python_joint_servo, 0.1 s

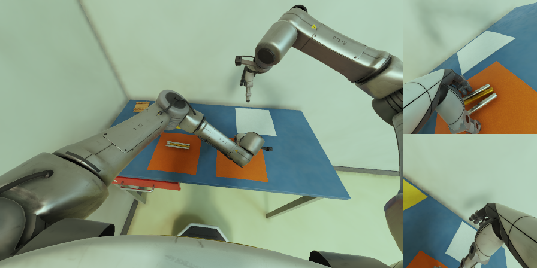R joints 78 52 -54 97 -120 86 -123, 670 -127 465, 0 0 -100, 100 0 0, 104, tips 9 -10 133, 25 112 135, 6 113 135, -11 113 131. L joints 81 5 -107 87 41 -73 122, 576 -173 151, -1 0 -100, -100 -5 1, 69, tips 12 -9 134, 25 -94 136, 6 -94 135, -11 -95 131. Torso joints 849. Base. Head 6 50. Camera 134 6 795, 63 7 -77, 11 -99 0
right.servo_j([1.361, 0.910, -0.934, 1.696, -2.087, 1.499, -2.138])
right.gripper.move(0.104)
right.move_thumb(0.009, -0.010, 0.133)
right.move_index(0.025, 0.112, 0.135)
right.move_middle(0.006, 0.113, 0.135)
right.move_ring(-0.011, 0.113, 0.131)
left.servo_j([1.412, 0.083, -1.874, 1.516, 0.711, -1.274, 2.137])
left.gripper.move(0.069)
left.move_thumb(0.012, -0.009, 0.134)
left.move_index(0.025, -0.094, 0.136)
left.move_middle(0.006, -0.094, 0.135)
left.move_ring(-0.011, -0.095, 0.131)
torso.move(0.849)
base.move(0.000, 0.000, 0.000)
head.move(0.106, 0.874)

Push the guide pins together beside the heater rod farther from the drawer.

left.servo_j([1.411, 0.085, -1.874, 1.521, 0.709, -1.277, 2.139])
left.gripper.move(0.062)
left.move_thumb(0.012, -0.012, 0.134)
left.move_index(0.025, -0.092, 0.136)
left.move_middle(0.006, -0.093, 0.135)
left.move_ring(-0.011, -0.093, 0.131)
head.move(0.107, 0.874)
